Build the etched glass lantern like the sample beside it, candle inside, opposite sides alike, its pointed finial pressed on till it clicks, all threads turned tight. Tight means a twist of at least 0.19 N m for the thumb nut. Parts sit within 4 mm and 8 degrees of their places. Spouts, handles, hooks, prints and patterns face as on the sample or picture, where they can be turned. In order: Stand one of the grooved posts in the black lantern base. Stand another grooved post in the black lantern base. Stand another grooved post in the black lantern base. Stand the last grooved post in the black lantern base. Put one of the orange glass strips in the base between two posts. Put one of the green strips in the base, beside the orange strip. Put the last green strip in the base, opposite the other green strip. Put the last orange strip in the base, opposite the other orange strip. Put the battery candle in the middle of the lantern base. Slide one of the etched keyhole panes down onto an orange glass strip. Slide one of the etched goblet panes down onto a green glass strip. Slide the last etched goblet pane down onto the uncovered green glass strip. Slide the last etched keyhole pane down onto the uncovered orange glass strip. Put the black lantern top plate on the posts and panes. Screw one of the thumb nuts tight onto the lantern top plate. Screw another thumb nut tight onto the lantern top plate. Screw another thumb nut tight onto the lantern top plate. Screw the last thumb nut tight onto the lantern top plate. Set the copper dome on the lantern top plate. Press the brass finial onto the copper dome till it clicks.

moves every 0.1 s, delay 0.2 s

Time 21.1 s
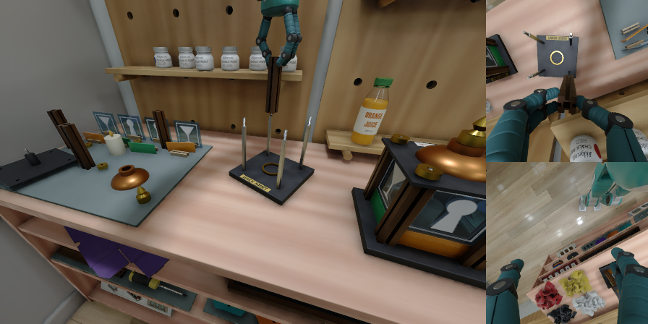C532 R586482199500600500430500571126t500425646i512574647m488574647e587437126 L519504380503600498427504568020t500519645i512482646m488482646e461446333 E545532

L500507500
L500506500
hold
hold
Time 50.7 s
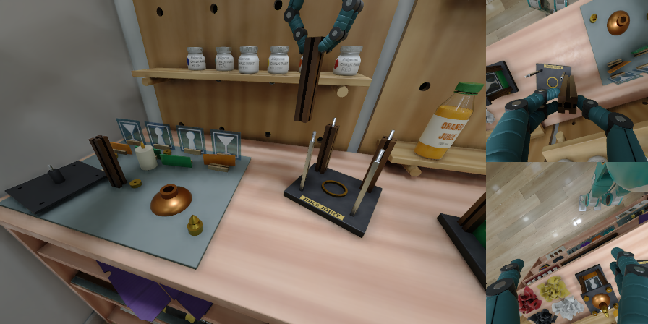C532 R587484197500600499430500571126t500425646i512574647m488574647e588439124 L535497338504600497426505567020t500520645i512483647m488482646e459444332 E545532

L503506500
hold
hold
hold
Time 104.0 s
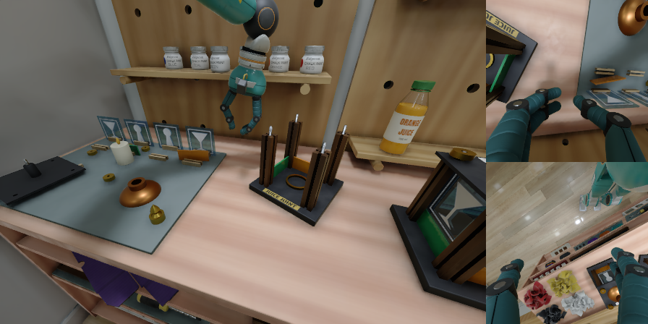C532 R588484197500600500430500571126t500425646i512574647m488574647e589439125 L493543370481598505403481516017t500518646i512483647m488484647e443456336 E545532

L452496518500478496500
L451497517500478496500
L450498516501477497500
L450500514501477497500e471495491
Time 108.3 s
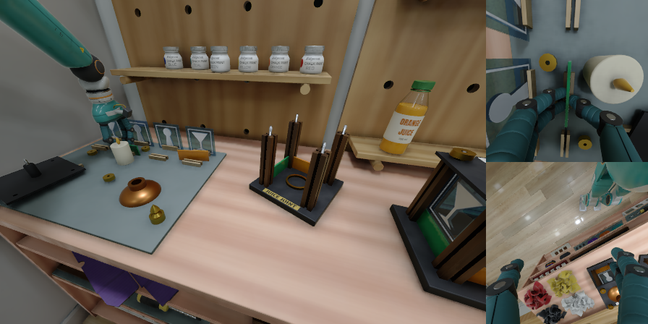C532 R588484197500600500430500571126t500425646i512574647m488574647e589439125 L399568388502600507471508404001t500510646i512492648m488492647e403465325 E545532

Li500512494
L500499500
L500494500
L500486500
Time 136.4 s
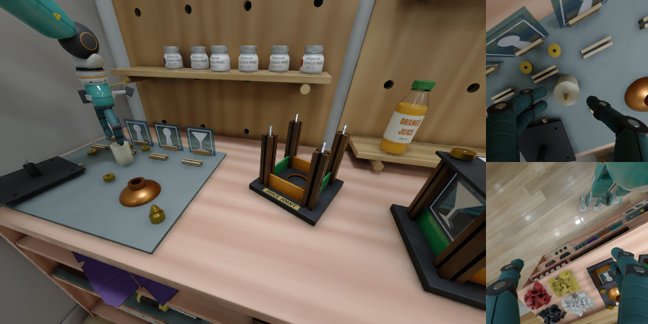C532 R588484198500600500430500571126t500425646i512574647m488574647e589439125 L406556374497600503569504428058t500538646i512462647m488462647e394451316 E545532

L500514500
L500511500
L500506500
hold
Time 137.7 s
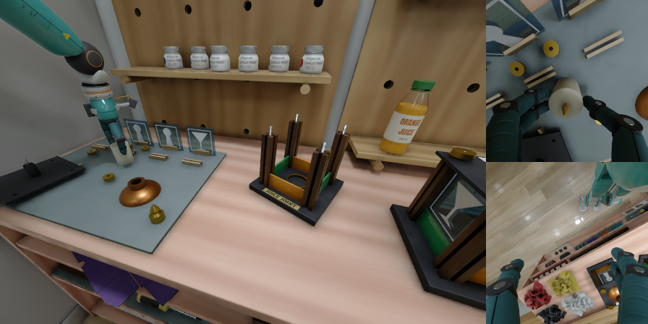C532 R588484198500600500430500571126t500425646i512574647m488574647e589439125 L406563374497600503569504428042t500530646i512470647m488471647e396454318 E545532

Lt500493498i500505499m500505499
Lt500488497i500509498m500509498
Lt500486496i500510498m500510498
Lt500486496i500511498m500511497
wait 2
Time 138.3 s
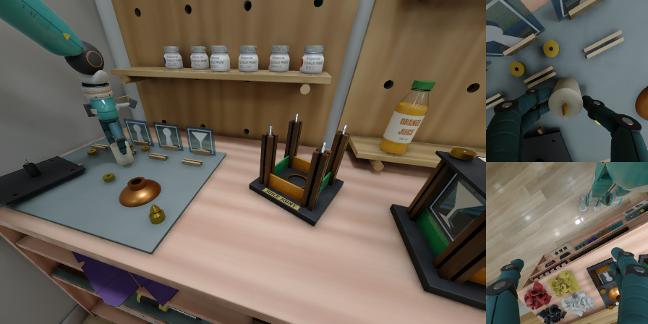C532 R588484197500600500430500571126t500425646i512574647m488574647e589439125 L406563374497600503569504428040t500529645i512471646m488471647e396454318 E545532

L501494500
L504487499
L515479497
L527474494
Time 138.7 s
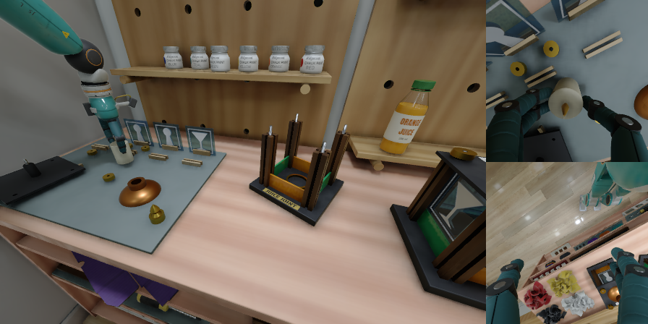C532 R588484198500600500430500571126t500425646i512574647m488574647e589439125 L407560374497600503569504428040t500529645i512471647m488471647e395453317 E545532

L536471492500499500500
L540470491
L542470490
L543471490
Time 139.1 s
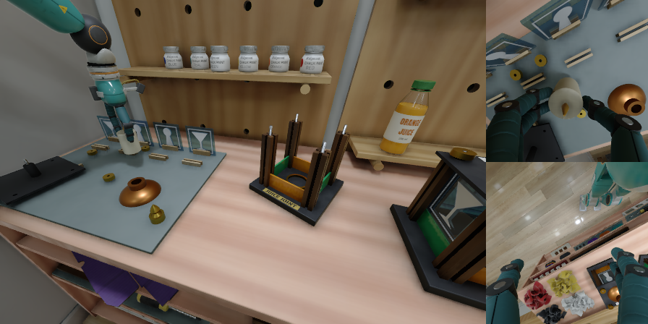C532 R588484198500600500430500571126t500425646i512574647m488574647e589439125 L421549371497600504570505428040t500529645i512471647m488471646e393448314 E545532

L544471490499499499500
L545473490
L546475489
L547476489
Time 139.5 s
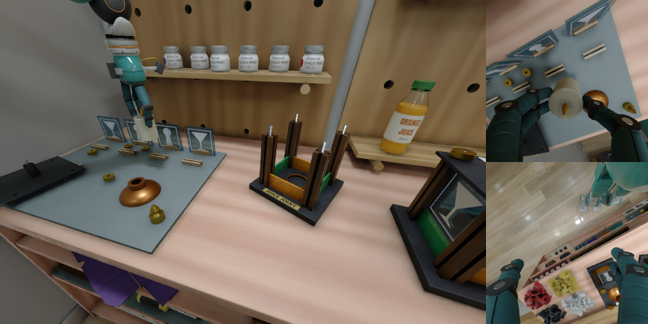C532 R588484198500600499430500571126t500425646i512574647m488574647e589439125 L439536367498600504570504429040t500529645i512471647m488471646e395447315 E545532

L547477489
L547479489500499500500
L548481489
L549482489e527504518
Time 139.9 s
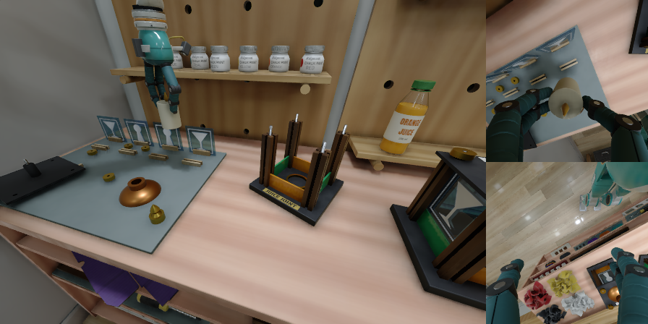C532 R588484198500600499430500571126t500425646i512574647m488574647e589439125 L459526362498600504571504430040t500529645i512471647m488471646e400449320 E545532

L549484489
L550485489500499500500
L550488488
L551490488
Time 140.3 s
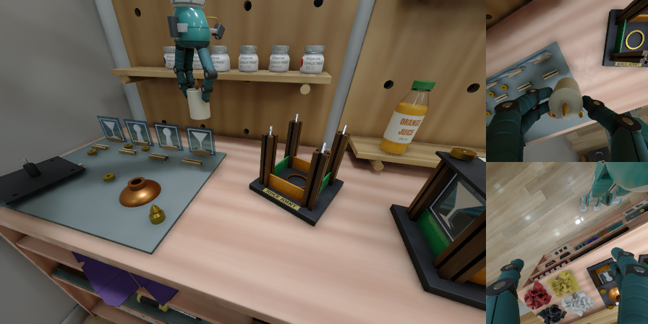C532 R588484197500600500430500571126t500425646i512574647m488574647e589439125 L480519357497600504572504430040t500529645i512471647m488471646e413451328 E545532

L551493488
L551494488500499499500
L551496488
L551499488e548503506
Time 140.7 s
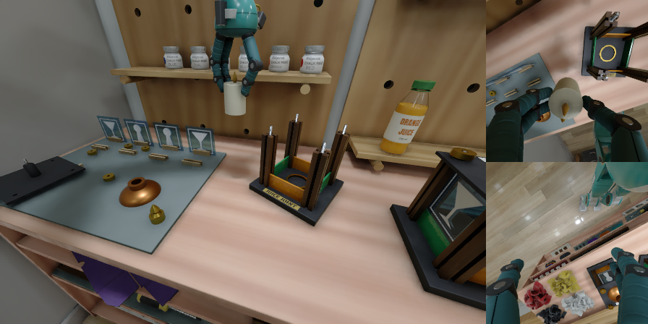C532 R588484198500600499430500571126t500425646i512574647m488574647e589439125 L502516352498600504572504431040t500529645i512471647m488471646e431454334 E545532

L551502488
L551503488500499500500
L547503489
L541503491
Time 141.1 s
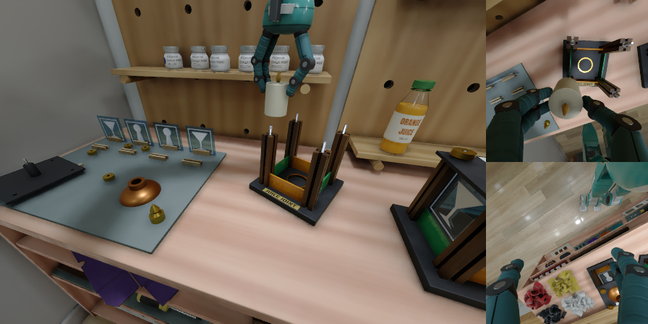C532 R588484198500600499430500571126t500425646i512574647m488574647e589439125 L524516347498600503573504432040t500529645i512471647m488471646e452456336 E545532

L528505494
L515506497501500499500
L505505499
hold
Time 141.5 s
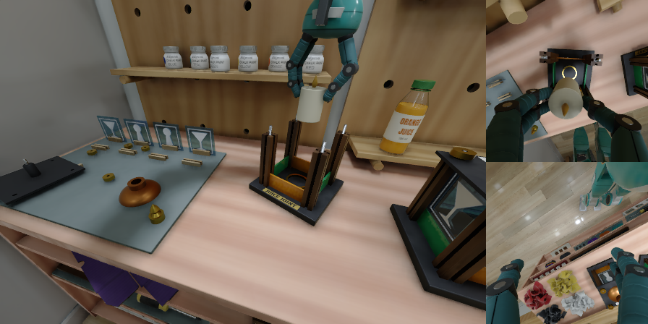C532 R588484198500600500430500571126t500425646i512574647m488574647e589439125 L537518344498600504573504432040t500529645i512471647m488471646e464458334 E545532

L500500500
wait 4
L499499500
hold
hold
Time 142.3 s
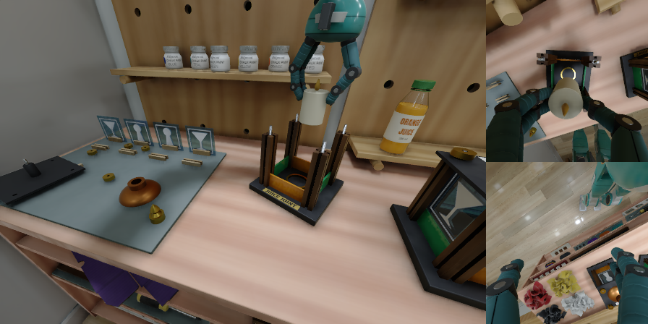C532 R588484198500600500430500571126t500425646i512574647m488574647e589439125 L538518344498600504573504432040t500529645i512471647m488471646e464459334 E545532

hold
L499506500
L499513500501500500500
L499524500
L499532499
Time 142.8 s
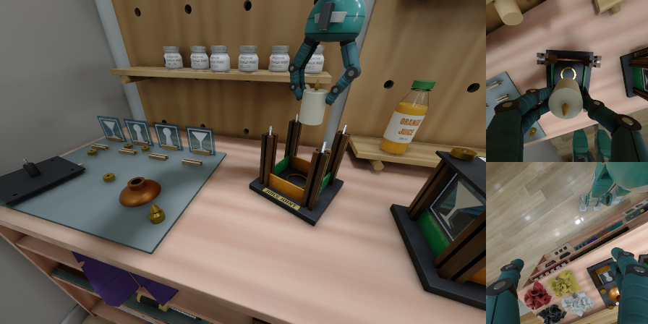C532 R588484197500600500430500571126t500425646i512574647m488574647e589439125 L537520344498600504573504432040t500529645i512471647m488471646e464460334 E545532

L499538499
L500539500
L500540500
L500540500
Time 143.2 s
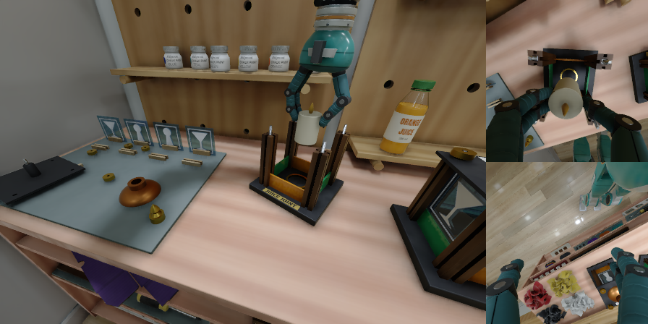C532 R588484198500600500430500571126t500425646i512574647m488574647e589439125 L537534344498600505573504432040t500529645i512471647m488471646e465467334 E545532

L500537500
L499532500
L500523500
L500515499
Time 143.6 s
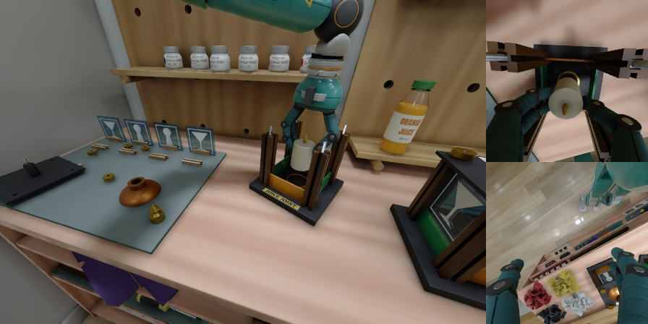C532 R588484198500600500430500571126t500425646i512574647m488574647e589439125 L537551344498600505573505432040t500529645i512471647m488471646e466475333 E545532

L500507500
hold
hold
hold
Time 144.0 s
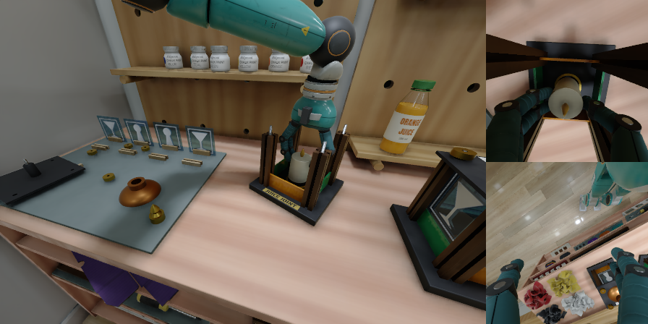C532 R588484197500600500430500571126t500425646i512574647m488574647e589439125 L537556344498600505573505432040t500529645i512471647m488471646e467478333 E545532

hold
L500502499
L501505499
L501507499
L500506500
L500506500
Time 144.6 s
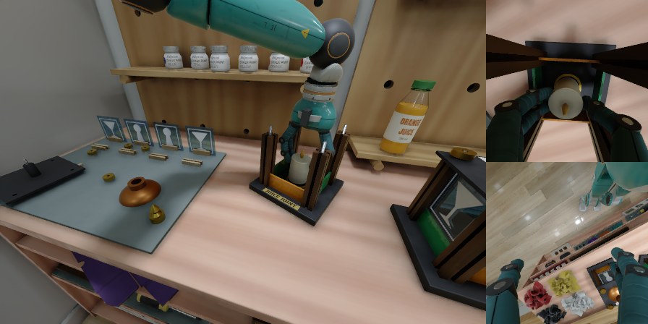C532 R588484198500600500430500571126t500425646i512574647m488574647e589439125 L537557344498600505573504432040t500529645i512471647m488471646e467478333 E545532

L500505500
hold
hold
hold
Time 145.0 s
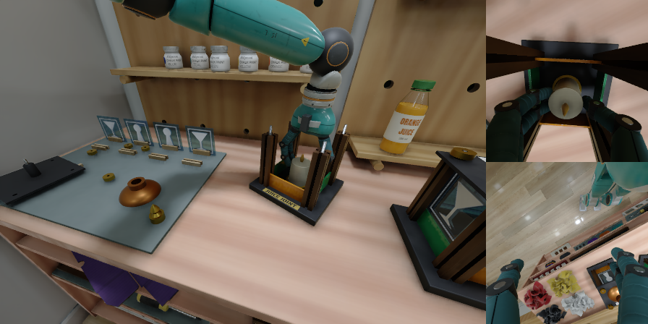C532 R588484198500600500430500571126t500425646i512574647m488574647e589439125 L537560344498600505573504432040t500529645i512471647m488472646e468480333 E545532

Lt500493499i500506499m500505499
Lt500500501i500501500m500501500
Lt500501500i500498500m500499500
Lt500502500i500497500m500497500
L500501500t500503499i500496500m500496500
Lt500508500i500492500m500492500
Li500494500m500494500
Lt500505500
hold
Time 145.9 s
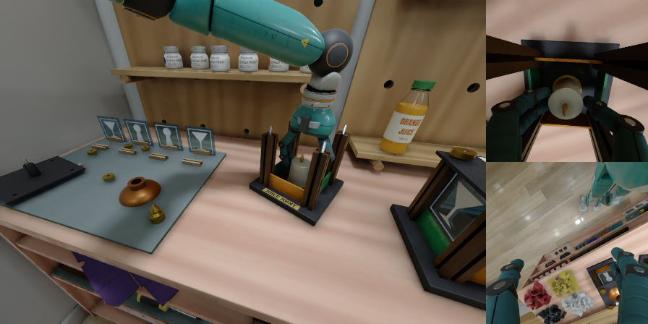C532 R588484198500600500430500571126t500425646i512574647m488574647e589439125 L537560344498600505573504432053t500536646i512465647m488465647e467480333 E545532

hold
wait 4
L500493500
L500484500
L500470500
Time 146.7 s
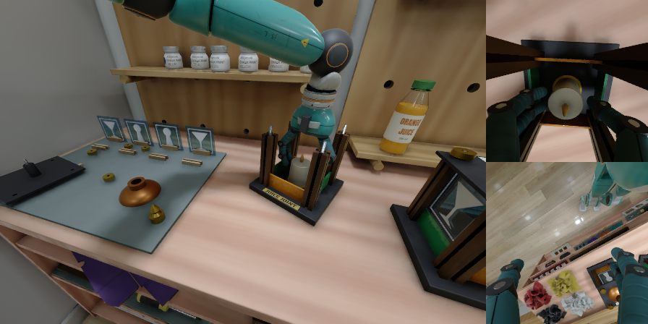C532 R588484198500600500430500571126t500425646i512574647m488574647e589439125 L537560344498600505573505432059t500539646i512463647m488463647e467479333 E545532

L500459500e497475503
L500450500
L500446500500499501500
L499446500
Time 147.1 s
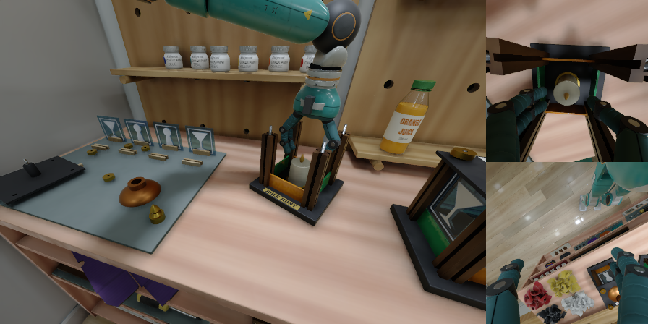C532 R588484197500600500430500571126t500425646i512574647m488574647e589439125 L537546344499600505573504432059t500539646i512463647m488463647e465470334 E545532

L495446500500498500500t500496500i500504500m500504500
L481454500499492500500t500488500i500512500m500512500
L466466500499485500500t500488500i500512500m500512500
L454485500499479500500t500488500i500512500m500512500
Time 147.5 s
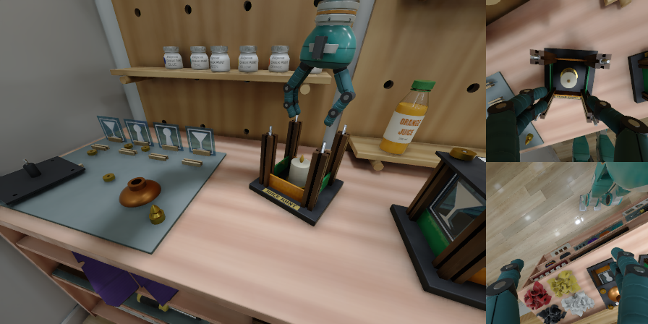C532 R588484198500600500430500571126t500425646i512574647m488574647e589439125 L536523343499600505575505434055t500537646i512464647m488465647e460459335 E545532

L448501500499476500500t500488500i500512500m500512500
L446511502499475500500t500496499i500503499m500503499
L447512504499475500500t500497500i500503500m500503500
L448513507499474500500t500497499i500502499m500502499
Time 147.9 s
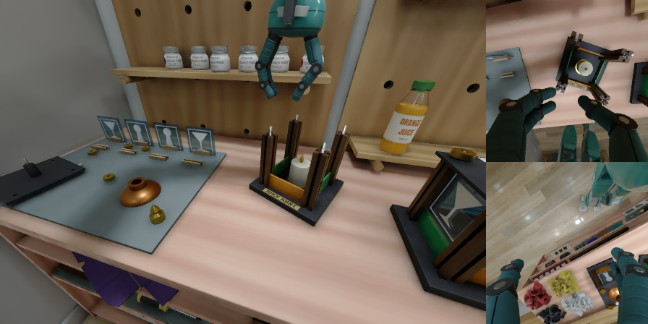C532 R588484198500600500430500571126t500425646i512574647m488574647e589439125 L515518343498600503592503461025t500521646i512479647m488479647e440456335 E545532

L449513510500474499500t500492498i500507499m500506499
L450513513500475499500t500499500i500501500m500501500
L452513516499475500500t500496499i500503499m500503499
L454514519499474500500t500501501i500500501m500500501
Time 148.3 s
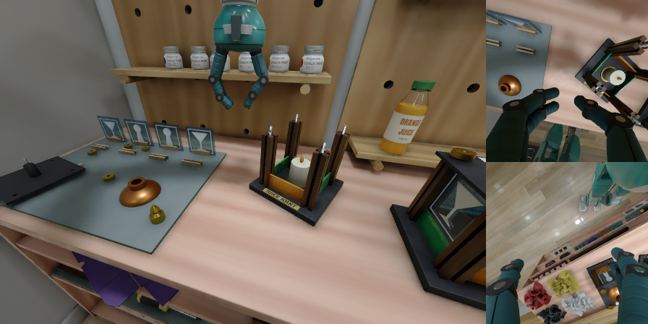C532 R588484198500600500430500571126t500425646i512574647m488574647e589439125 L493524347498600502600502498016t500516644i512483646m488483646e419454331 E545532

L455514522500474499500t500498500i500502500m500502500
L456513525501474499500t500493498i500506499m500505499
L458512528501475500500t500501501i500500501m500500501
L460513531500475500500i500498501m500499501
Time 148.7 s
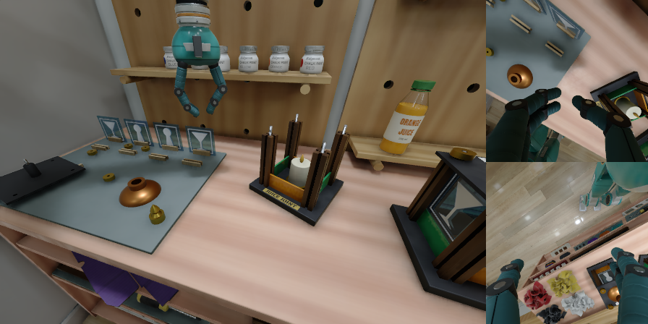C532 R588484198500600500430500571126t500425646i512574647m488574647e589439125 L473530355499600501593500536014t500516645i512484646m488484646e406452325 E545532

L461514533500475499500
L462514536501474499500m500499500
L464513539501475500500t500501500e501502501
L466513541501475500500
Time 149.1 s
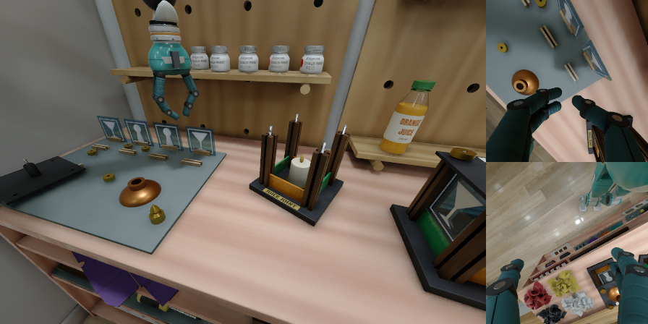C532 R588484198500600500430500571126t500425646i512574647m488574647e589439125 L458534367500600501577500564015t500516645i512484647m488484647e403452323 E545532

L469512543502476499500
L471512540501478500500
L475510535501481500500
L483510524501486500500
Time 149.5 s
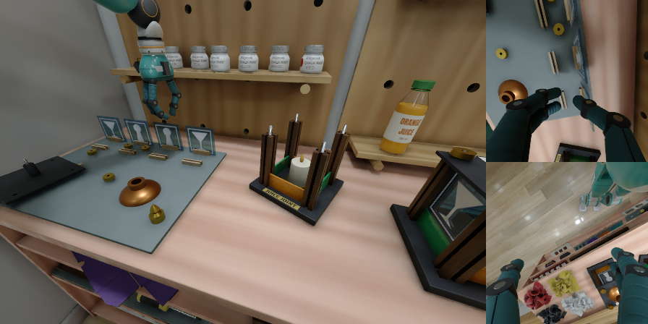C532 R588484198500600500430500571126t500425646i512574647m488574647e589439125 L441540386501600502544498590016t500517645i512483647m488484647e406456326 E545532

L491508513501492500500
L496505505
hold
hold
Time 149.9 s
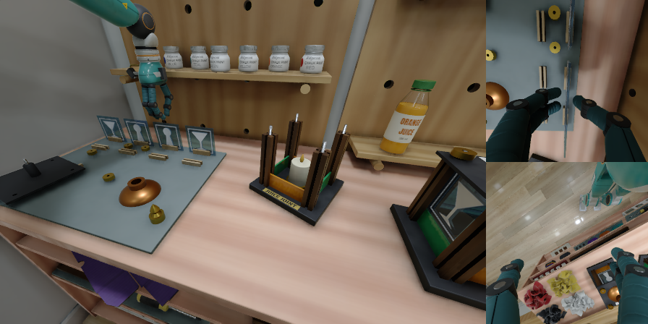C532 R590484198500600500429500571126t500425646i512574647m488574647e592439125 L437544395501600502527497596017t500517645i512483647m488484647e412461328 E545532

hold
L500505500
L500510500
L500514500
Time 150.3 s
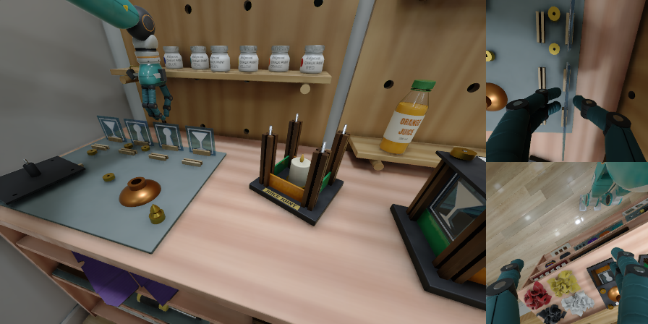C532 R588484197500600500430500571126t500425646i512574647m488574647e589439125 L435545395501600503528497596017t500517645i512483647m488484647e410461328 E545532

L500516500
L500515500
L500511500
L500506499
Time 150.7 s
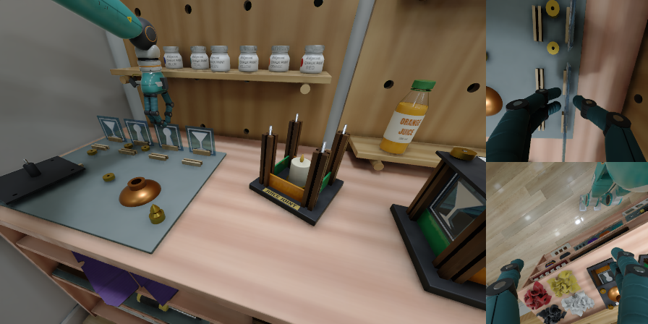C532 R588484198500600500430500571126t500425646i512574647m488574647e589439125 L435551395501600503528497596017t500517645i512483647m488484647e411464329 E545532

hold
hold
Lt500496500i500505500m500504500
Lt500495500i500506500m500505500
Lt500495500i500506500m500505500
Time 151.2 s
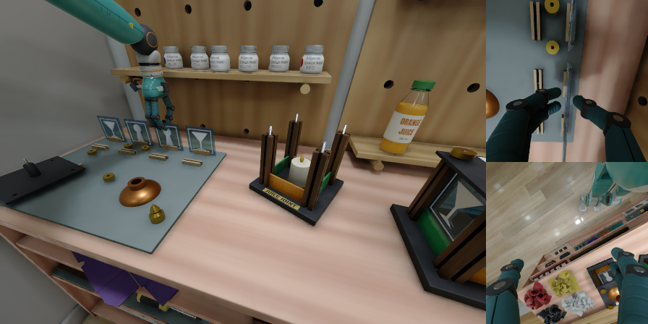C532 R588484197500600500430500571126t500425646i512574647m488574647e589439125 L435553395501600503528497596016t500517645i512483647m488484647e411465329 E545532

Lt500495500i500506500m500505500
Lt500495500i500506500m500505500
Lt500495500i500506500m500505500
Lt500500499i500501499m500505500
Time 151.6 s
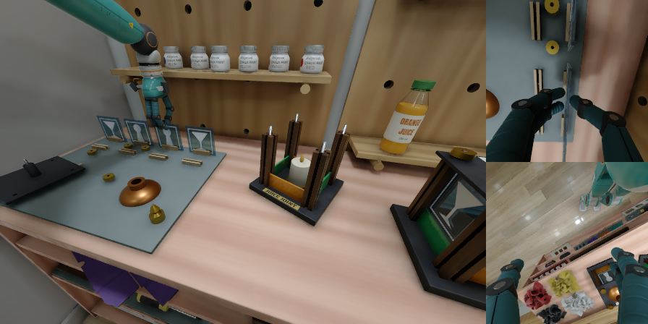C532 R588484198500600500430500571126t500425646i512574647m488574647e589439125 L435553395501600503528497596004t500511646i512490647m488490647e411465329 E545532

Lt500494497i500505497m500504498
Lt500488494i500510495m500508496
Lt500483491i500513494m500510494
Lt500484492m500511495
